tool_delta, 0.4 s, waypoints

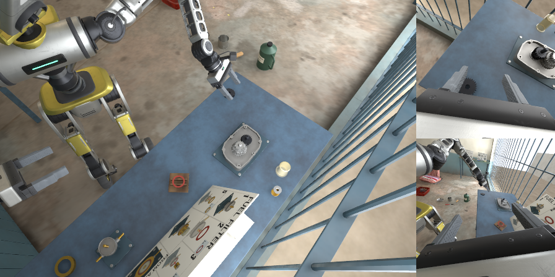R -380 590 241, 72 24 65, 69 -38 -61, 110. L 107 814 645, 59 77 -25, -39 0 -92, 76. Base. Camera 905, 1 89 46, 100 -1 0

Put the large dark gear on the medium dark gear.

R500500500 L463450504493500507500 B500500500
